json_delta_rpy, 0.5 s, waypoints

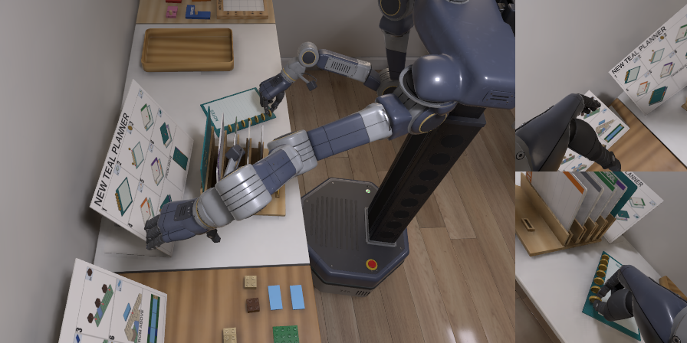R 420 -110 33, 7 4 -100, 87 48 8, 0, tips 15 39 124, 17 53 126, 6 45 63, -10 43 56, -22 41 51. L 542 543 347, 0 0 -100, -100 1 0, 96, tips 15 12 123, 21 -106 124, 4 -106 125, -13 -107 122, -28 -104 102. Base. Camera 393 879 1075, 3 -57 -82, -99 -11 4

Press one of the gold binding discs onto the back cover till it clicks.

{"right": {"position": {"x": -0.4, "y": 1.0, "z": -6.2}, "rotation": {"roll": -0.1, "pitch": 0.0, "yaw": -0.5}, "thumb": {"thumb_x": 3.0, "thumb_y": 11.0, "thumb_z": -4.0}, "index": {"index_x": 2.0, "index_y": -12.0, "index_z": -4.0}, "middle": {"middle_x": 0.0, "middle_y": 0.0, "middle_z": -0.2}, "ring": {"ring_x": -0.3, "ring_y": -0.5, "ring_z": 0.1}, "little": {"little_x": 0.6, "little_y": -0.4, "little_z": 0.9}}, "left": {"position": {"x": 0.1, "y": 0.0, "z": -0.1}}}
